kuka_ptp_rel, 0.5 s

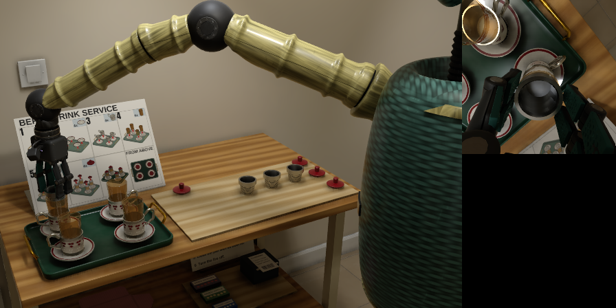R joints 115 0 5 56 -6 -60 -65, 990 -189 154, 1 0 -100, 94 -35 1, 56. Torso joints 635. Base. Camera 269 997 809, 18 -90 -39, -98 -19 0

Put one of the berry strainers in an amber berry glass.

PTP_REL {A1 -0.67, A2 0.00, A3 0.00, A4 -0.04, A5 -0.06, A6 0.61, A7 0.03}
GRIP(50.1)
